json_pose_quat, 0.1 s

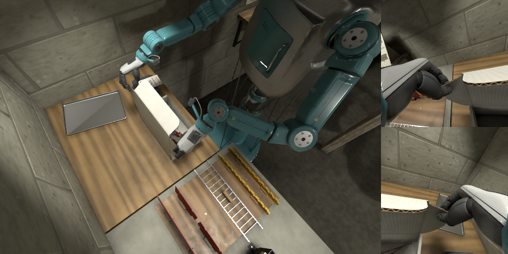R 682 -93 210, 18 36 -92, 98 -15 13, 1, tips 15 38 124, 21 51 124, 4 56 125. L 575 250 211, 33 -16 -93, -72 -68 -14, 0, tips 15 -37 124, 20 -49 123, 4 -54 126. Base. Camera 665 520 899, -22 -44 -87, -94 33 6
{"right": {"position": [0.682, -0.093, 0.210], "rotation": [0.077, -0.734, -0.647, -0.191], "gripper": 0.001, "thumb": [0.015, 0.038, 0.124], "index": [0.021, 0.051, 0.124], "middle": [0.004, 0.056, 0.125]}, "left": {"position": [0.575, 0.250, 0.211], "rotation": [0.005, 0.897, -0.402, 0.185], "gripper": 0.000, "thumb": [0.015, -0.037, 0.124], "index": [0.020, -0.049, 0.123], "middle": [0.004, -0.054, 0.126]}, "base": [0.000, 0.000, 0.000]}

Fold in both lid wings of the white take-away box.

{"right": {"position": [0.682, -0.094, 0.209], "rotation": [0.082, -0.739, -0.641, -0.192], "gripper": 0.000, "thumb": [0.016, 0.048, 0.120], "index": [0.021, 0.047, 0.122], "middle": [0.005, 0.050, 0.122]}, "left": {"position": [0.575, 0.251, 0.209], "rotation": [0.012, 0.901, -0.390, 0.191], "thumb": [0.017, -0.055, 0.117], "index": [0.020, -0.042, 0.120], "middle": [0.004, -0.046, 0.122]}}
